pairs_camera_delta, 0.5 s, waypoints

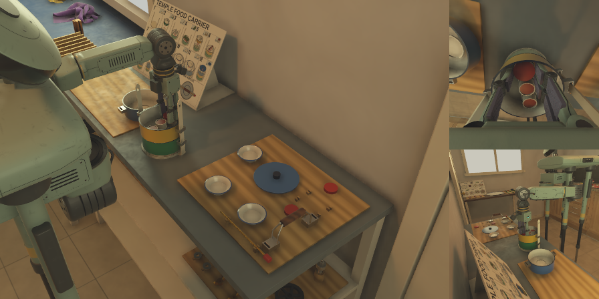R -182 -117 1503, 0 78 63, 73 43 -53, 39. Base. Camera 1742, 0 -78 -63

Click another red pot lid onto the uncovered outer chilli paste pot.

position x=+0 y=+1 z=+1 grip=+15
